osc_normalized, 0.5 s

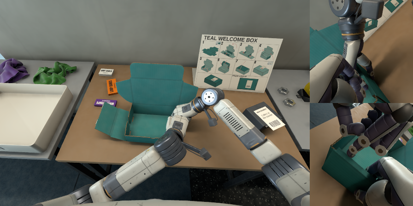R 482 -122 34, 0 0 -100, -2 100 0, 3, tips 15 41 123, 20 59 125, 3 59 125, -12 57 121, -28 55 109. L 417 -107 99, 24 -8 -97, -91 33 -25, 0, tips 21 -44 81, 18 -45 124, 6 -44 75, -10 -40 66, -22 -39 60. Base. Head 0 52. Camera 125 0 666, 62 0 -79, 0 -100 0

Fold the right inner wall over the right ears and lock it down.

[0.000, 0.000, 0.000, 0.000, 0.000, 0.000, 1.00, 0.000, 0.000, 0.000, 0.000, 0.000, 0.000, 0.000, 0.000, 0.000, 0.000, 0.000, 0.000, 0.000, 0.000, 0.000, -0.002, -0.001, -0.109, 0.000, 0.000, 0.000, 1.00, 0.000, 0.000, 0.000, -0.004, -0.004, 0.003, 0.000, 0.000, 0.000, 0.000, 0.000, 0.000, 0.000, 0.000, 0.000, 0.000, 0.000, 0.000, 0.000, 0.000]
